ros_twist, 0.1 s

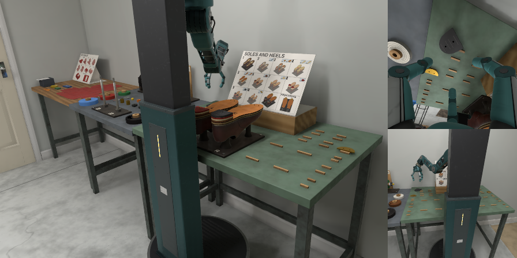R 499 340 147, -13 -2 -99, -13 -99 3, 90, tips 0 -53 153, 46 27 152, -46 27 152. Base. Camera -807 -938 553, 62 70 -35, 73 -68 -6

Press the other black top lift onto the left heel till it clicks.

twist: {linear: {x: 0.000, y: 0.001, z: -0.116}, angular: {x: 0.00, y: 0.00, z: 0.00}}
gripper: {position: 0.090}
thumb: {thumb_x: 0.000, thumb_y: 0.000, thumb_z: 0.000}
index: {index_x: 0.000, index_y: 0.000, index_z: 0.000}
middle: {middle_x: 0.000, middle_y: 0.000, middle_z: 0.000}
cmd_vel: {linear: {x: 0.000, y: 0.000}, angular: {z: 0.00}}
